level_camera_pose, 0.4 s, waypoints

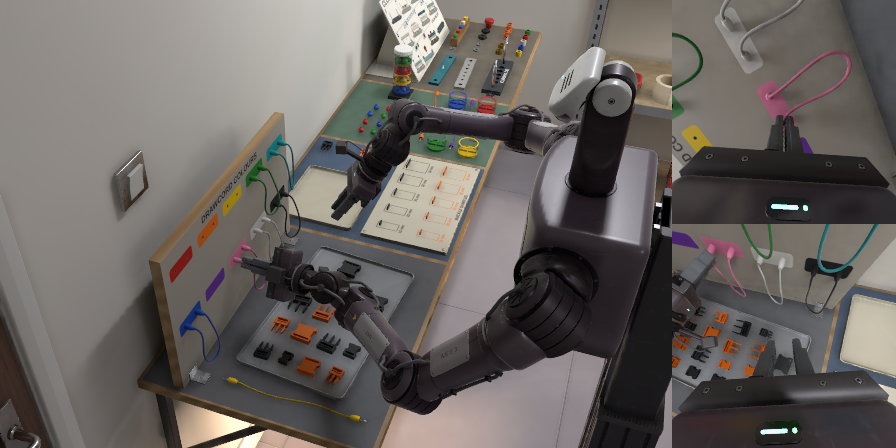R 0 1106 1431, -56 83 0, 1 0 100, 24. L -196 1141 1289, -87 10 49, -19 83 -52, 2. Base. Camera 1276, 0 63 78, 100 0 0
R500777608444583500501500600024 L451785572413510549481583448002 B500500500

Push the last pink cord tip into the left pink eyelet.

L448785573413510549481583448000
